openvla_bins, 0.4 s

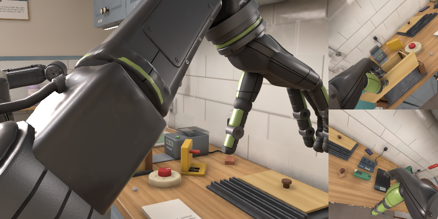R 139 42 413, 0 99 17, 98 -4 20, 96, tips 15 -12 123, 21 106 124, 4 106 125, -13 107 122, -28 104 102. L -238 43 1141, 14 97 17, -95 18 -24, 0, tips 16 -38 123, 21 -53 126, 4 -51 125, -13 -48 121, -27 -48 108. Base. Camera 406, -1 -99 -17

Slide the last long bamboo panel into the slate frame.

128 128 128 128 128 128 255 128 128 128 128 128 128 128 128 128 128 128 128 128 128 128 128 133 129 129 129 127 0 128 128 128 128 128 128 128 128 128 128 128 128 128 128 128 128 128 128
